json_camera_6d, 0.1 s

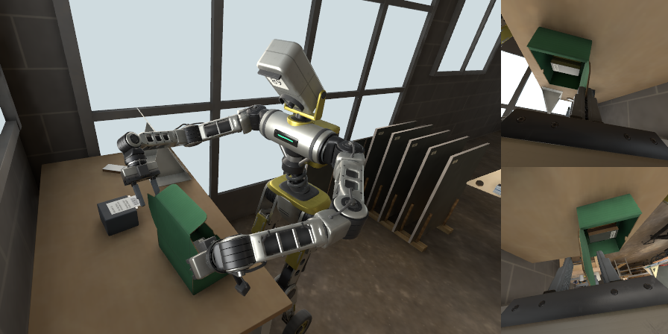R -333 110 895, 38 92 -8, 76 -26 60, 45. L -130 242 690, -50 35 79, -76 26 -59, 2. Base. Camera 736, 8 -87 -48
{"right": {"position": [-0.333, 0.110, 0.895], "rotation": [-0.531, 0.289, 0.797, 0.759, -0.257, 0.598], "gripper": 0.045}, "left": {"position": [-0.130, 0.242, 0.690], "rotation": [0.413, 0.899, -0.142, -0.763, 0.256, -0.594], "gripper": 0.002}, "base": [0.000, 0.000, 0.000]}

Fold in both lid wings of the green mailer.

{"right": {"position": [-0.333, 0.110, 0.895], "rotation": [-0.531, 0.288, 0.797, 0.760, -0.254, 0.598], "gripper": 0.045}, "left": {"position": [-0.130, 0.242, 0.690], "rotation": [0.413, 0.899, -0.142, -0.763, 0.257, -0.593], "gripper": 0.000}, "base": [0.000, 0.000, 0.000]}
